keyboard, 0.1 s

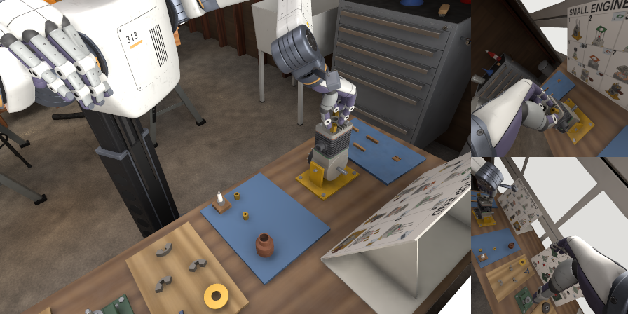R -240 174 362, 0 100 0, 91 0 -41, 96, tips 15 -12 123, 21 106 124, 4 106 125, -13 107 122, -28 104 102. L 191 441 591, 0 100 -1, -93 0 -37, 8, tips 15 -30 125, 15 -64 125, 7 -43 71, -10 -40 65, -22 -39 59. Base. Camera 668, -7 67 74, 99 10 0

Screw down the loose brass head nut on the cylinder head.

L> q3 middle 0 0 1
